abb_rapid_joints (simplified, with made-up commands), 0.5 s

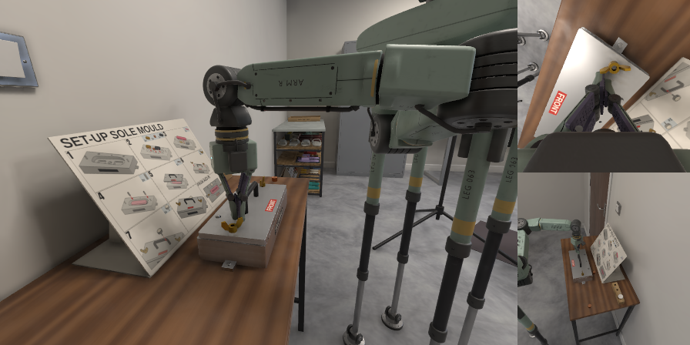R joints -55 106 83 109 73 91 42, 688 -12 891, 1 0 -100, 99 -12 1, 0. Torso joints 594. Base. Camera 826 409 1109, -40 -87 -29, -90 43 -4
MoveAbsJ [-55.1,106.1,82.8,108.8,72.8,91.2,42.0], v10, fine, tool0;
g_MoveTo 0.0;
Set_torso [594.2];
Set_base [0.0,0.0,0.0];

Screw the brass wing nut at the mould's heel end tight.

MoveAbsJ [-58.8,105.9,82.4,109.7,72.5,91.4,41.4], v60, fine, tool0;
g_MoveTo 0.3;
Set_base [-0.1,0.0,0.0];
